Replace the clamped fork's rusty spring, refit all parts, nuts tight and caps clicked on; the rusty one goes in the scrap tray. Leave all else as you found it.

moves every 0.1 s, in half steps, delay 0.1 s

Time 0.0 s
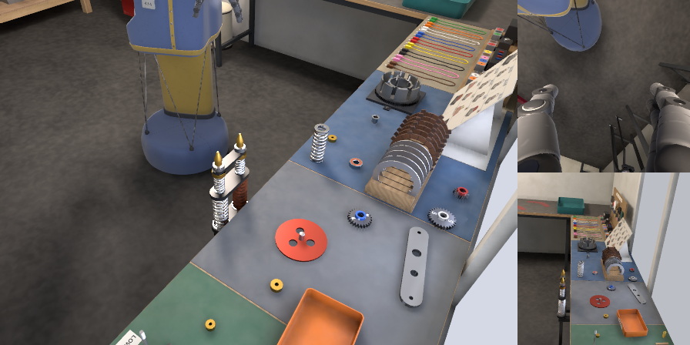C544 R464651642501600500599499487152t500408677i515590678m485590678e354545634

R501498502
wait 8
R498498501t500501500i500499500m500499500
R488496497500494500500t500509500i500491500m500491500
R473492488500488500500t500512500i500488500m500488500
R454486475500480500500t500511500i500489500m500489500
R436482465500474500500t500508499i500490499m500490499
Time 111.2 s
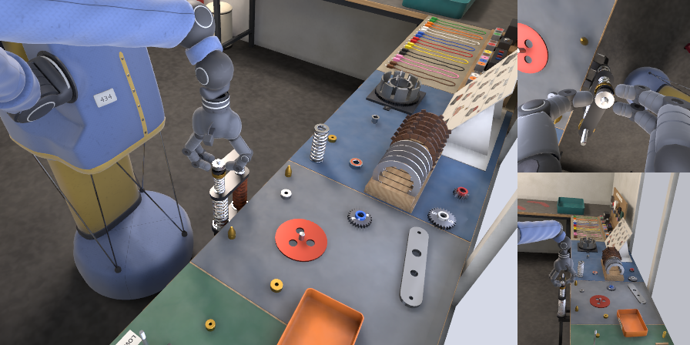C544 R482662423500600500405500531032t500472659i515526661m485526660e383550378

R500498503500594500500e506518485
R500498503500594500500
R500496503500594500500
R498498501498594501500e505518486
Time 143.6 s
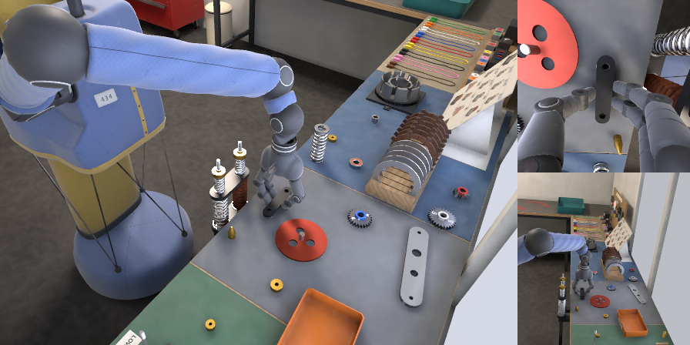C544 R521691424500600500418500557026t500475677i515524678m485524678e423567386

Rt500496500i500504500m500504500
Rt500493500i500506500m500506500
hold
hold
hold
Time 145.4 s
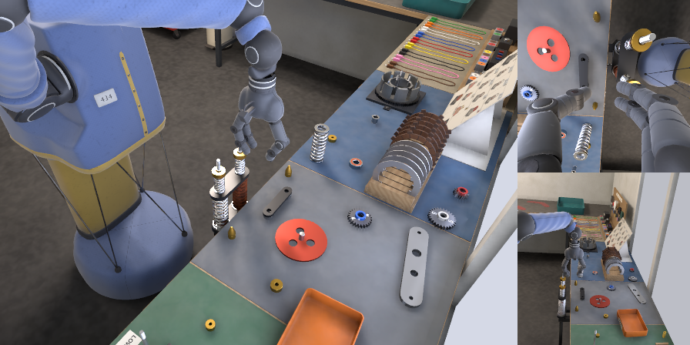C544 R505653434501600500418501557041t500468677i515531678m485531678e403547392

R456480535e478486501
R471530524e498510487
R484566512e516530475
R494578505e526540471
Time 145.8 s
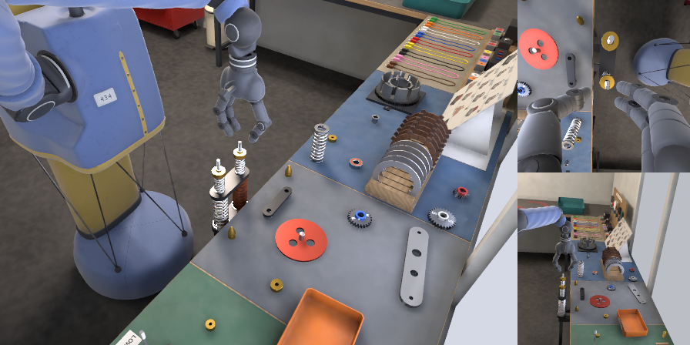C544 R495649441501600500418501557041t500468677i515531678m485531678e397544391

R498566504e525534476
R499546506
R498520504
hold
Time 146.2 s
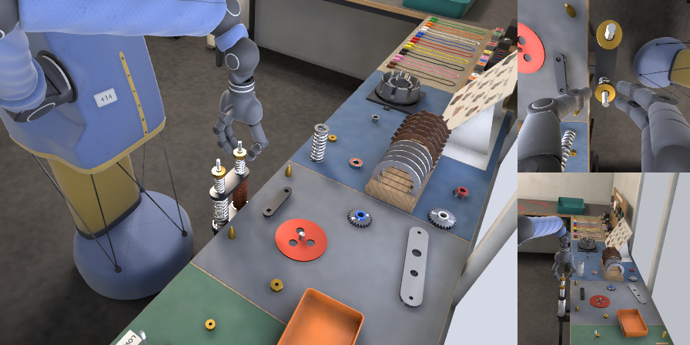C544 R495664441500600500418500557041t500468677i515531678m485531678e402550387

R500498503
hold
hold
hold
Rt500503500i500498500m500498500
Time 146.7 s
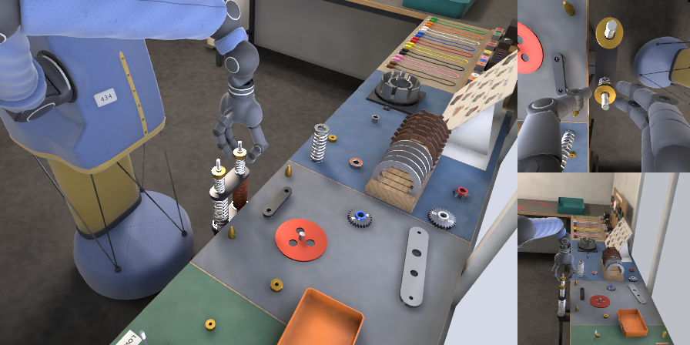C544 R495665441500600500418500557041t500468677i515531678m485531678e402551387

Rt500505500i500495500m500495500
Rt500505500
Rt500505500i500495500m500495500
Rt500505500i500495500m500495500
Rt500505500i500495500m500495500
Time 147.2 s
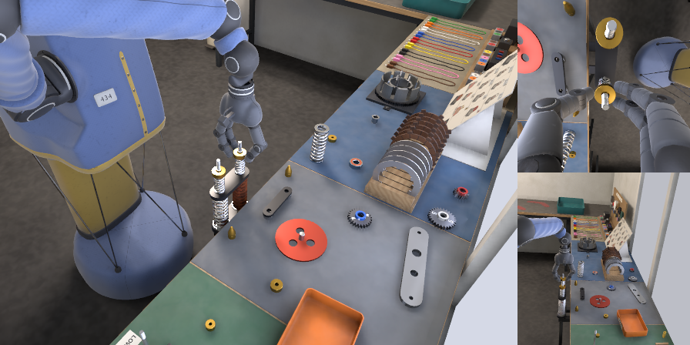C544 R495665441500600500418500557031t500473677i515526678m485526678e402551386

Rt500501500i500499500m500499500
Rt500506498i500496499m500497499
Rt500510496i500493497m500494497
Rt500513495i500490496m500491497
Rt500511496i500491497
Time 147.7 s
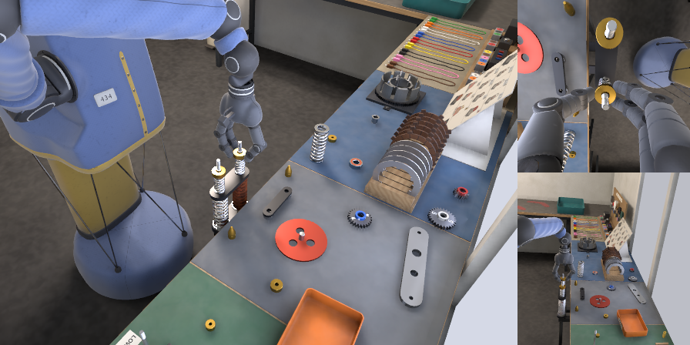C544 R495665441500600500418500557026t500475676i515525678m485524678e402551386

R500484503t500512496i500490497
R500468503
R498448504
R500430503
